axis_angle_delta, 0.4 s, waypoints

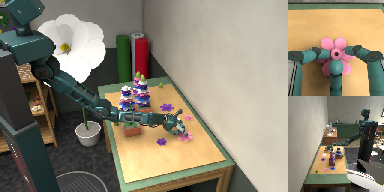R 567 -484 778, 39 -61 -69, -91 -38 -17, 32, tips 0 -22 145, 25 15 153, 19 -11 99. Base. Camera -346 -1027 1731, 61 57 -55, 68 -74 -1

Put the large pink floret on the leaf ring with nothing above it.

position: 0.0 0.0 -0.7; rotation: -0.80 -0.31 0.51 0.2; gripper: 3.1; thumb: 0.0 0.1 0.0; index: -0.2 -0.1 0.0; middle: 0.0 0.0 0.0
base: 0.0 0.0 0.0
